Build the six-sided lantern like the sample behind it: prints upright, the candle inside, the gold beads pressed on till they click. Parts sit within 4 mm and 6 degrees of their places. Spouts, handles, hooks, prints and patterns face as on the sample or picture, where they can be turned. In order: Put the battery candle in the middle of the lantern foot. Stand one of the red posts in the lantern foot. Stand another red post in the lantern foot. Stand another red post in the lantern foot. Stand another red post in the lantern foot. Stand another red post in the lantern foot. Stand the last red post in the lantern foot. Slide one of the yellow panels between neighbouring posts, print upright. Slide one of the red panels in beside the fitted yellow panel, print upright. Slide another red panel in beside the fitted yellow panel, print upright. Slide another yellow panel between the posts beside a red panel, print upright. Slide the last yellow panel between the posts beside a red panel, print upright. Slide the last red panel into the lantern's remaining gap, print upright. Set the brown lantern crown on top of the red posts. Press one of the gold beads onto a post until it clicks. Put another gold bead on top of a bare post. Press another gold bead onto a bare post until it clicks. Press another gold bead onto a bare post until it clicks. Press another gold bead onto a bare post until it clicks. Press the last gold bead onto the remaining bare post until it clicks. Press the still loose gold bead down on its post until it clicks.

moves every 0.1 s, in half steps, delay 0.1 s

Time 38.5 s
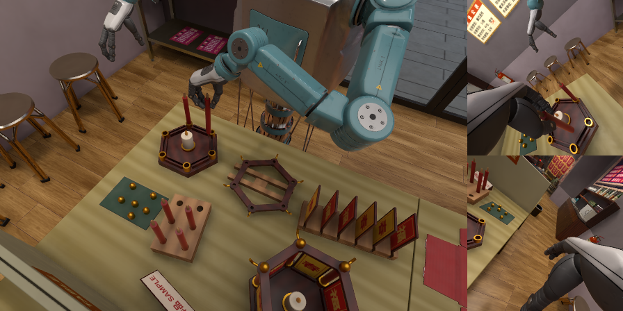C553 R416619442500600500435500424096t515488623i524605624m506606625e441551530 L485626391500600500597500477010t515467624i524442625m507442625e563596341

L503546547
L501546522
L501532504
L500516500
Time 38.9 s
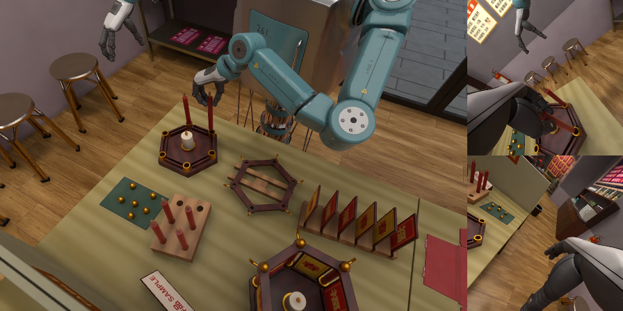C553 R416619442500600500435500424096t515488623i524605624m506606625e441551530 L485634398500600500597500477010t515467624i524442625m507442625e562602345

hold
hold
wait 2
L500504500501500498500
L499508502
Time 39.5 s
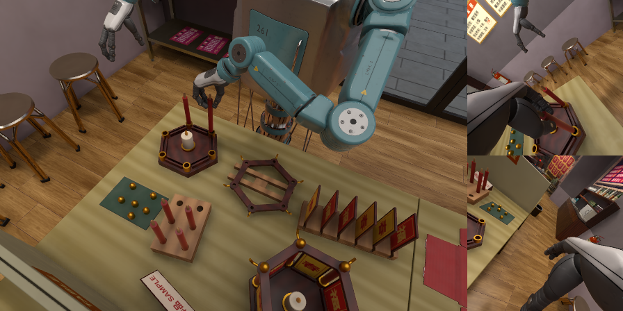C553 R416619442500600500435500424096t515488623i524605624m506606625e441551531 L485635398500600500597500477010t515467624i524442625m507442625e562602345

L499512502501500498500
L500514500
L500510500
hold
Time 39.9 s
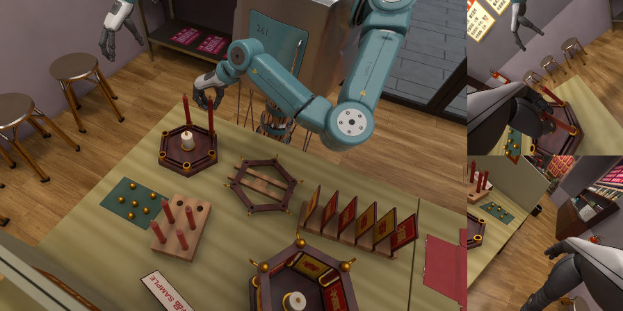C553 R416619442500600500435500424096t515488623i524605624m506606625e441551531 L485637398501600500597499477010t515467624i524442625m507442625e563604345

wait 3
L500504500t502492498i500504499m499503499
L500506500t502485495i499507498m499506497
L500512500t503479492i498510497m499509496
L501520498i497511496
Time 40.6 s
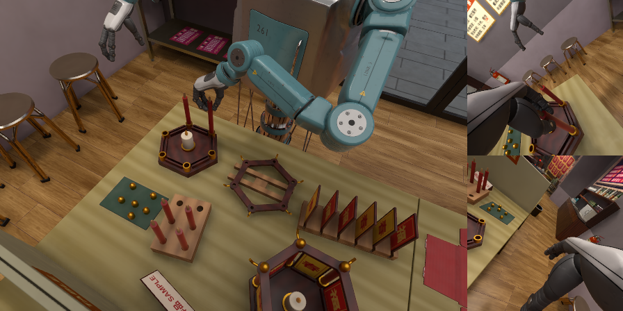C553 R416619442500600500435500424096t515488623i524605624m506606625e441551531 L485638398501600500597499477007t515465624i525442626m506443624e563604345

L501524498
L501528498i497512496
L501528498e506506502
L503526499
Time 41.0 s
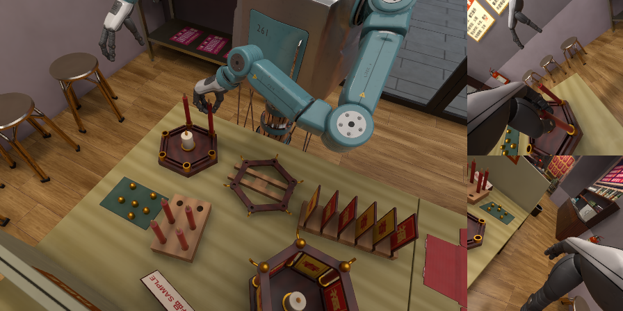C553 R416619442500600500435500424096t515488623i524605624m506606625e441551531 L485642398501600501597499477006t515464623i524441626m506444624e564606346

L503518499
hold
hold
hold
hold
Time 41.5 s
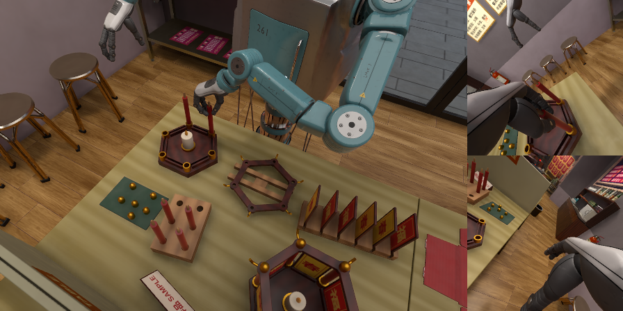C553 R416619442500600500435500424096t515488623i524605624m506606625e441551531 L485643398501600501597500477006t515464623i524441626m506444624e564606346

L503512499t501491497i499506498m500504499
L503508499t500501500i500501500m500501500
L501504498i500499500m500499500
L501502498t500501500i500498500m500498500
L500498500t500501500i499498500m500497500
L500494500t500502500i499497500m500496500
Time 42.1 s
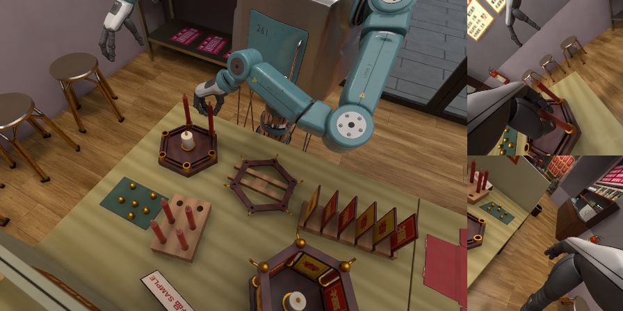C553 R416619442500600500435500424096t515488623i524605624m506606625e441551531 L485643398502600500597499477011t515466624i524439626m506442624e564606346

L500478500t500508500i500491499m500490500
L500462500i500492499
L500444500i500495500m501494501
L497432495t500502501i500499500
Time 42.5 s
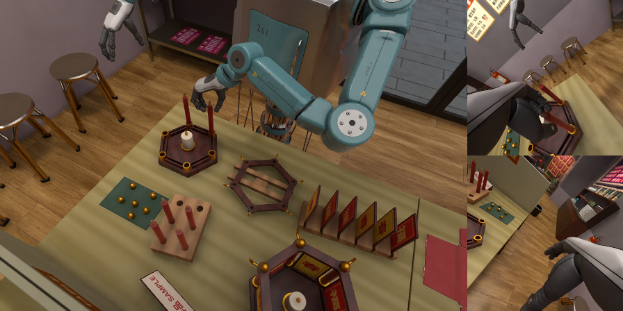C553 R416619442500600500435500424096t515488623i524605624m506606625e441551531 L485636398501600500597499477027t515474624i524431625m506433625e562602345

L490438472500494500500i500501500
L485454444500488500500
L478478419500484500500
L471498402500482500500
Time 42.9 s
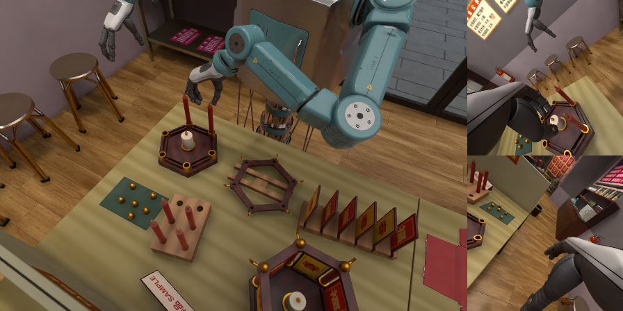C553 R416619442500600500435500424096t515488623i524605624m506606625e441551531 L482626387501600501599499485027t515474625i524432625m507432625e563596341

L470508393500480500500
L470510393499480502500e519488487
L469510395499480502500
L470508393497480501500
